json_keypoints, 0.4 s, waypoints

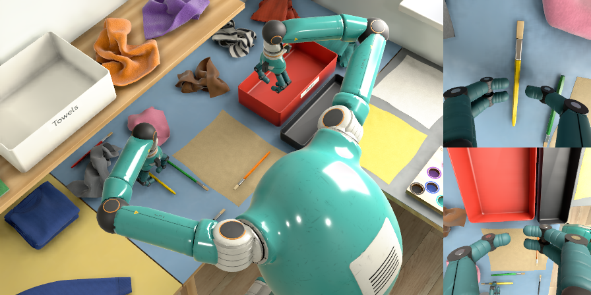R 401 -326 183, -1 1 -100, -100 0 1, 18, tips 0 -18 129, 12 17 130, -12 17 131. L 545 107 13, 1 0 -100, -1 -100 0, 23, tips 0 21 129, 12 -20 131, -12 -20 131. Base. Camera -325 684 1614, 40 -41 -82, -76 -65 -4
{"right": {"points": [401.2, -326.6, 303.0, 419.7, -325.8, 182.9, 381.5, -325.8, 183.1], "thumb": [0.0, -18.4, 129.2], "index": [11.5, 16.9, 130.3], "middle": [-11.5, 17.0, 130.7]}, "left": {"points": [543.8, 106.8, 132.7, 544.5, 85.3, 12.6, 544.9, 128.7, 12.7], "thumb": [0.0, 20.7, 129.3], "index": [11.5, -19.5, 130.6], "middle": [-11.5, -20.0, 130.7]}, "base": [0.0, 0.0, 0.000]}

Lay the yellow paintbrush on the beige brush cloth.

{"right": {"points": [401.2, -326.7, 302.9, 419.7, -325.9, 182.9, 381.5, -325.8, 183.0], "thumb": [0.0, -18.3, 128.7], "index": [11.5, 17.0, 130.2], "middle": [-11.5, 17.1, 130.6]}, "left": {"points": [544.0, 106.8, 116.9, 544.7, 85.3, -3.1, 545.1, 128.6, -3.0], "thumb": [0.0, 20.6, 129.1], "index": [11.5, -20.0, 131.4], "middle": [-11.5, -20.0, 131.4]}}
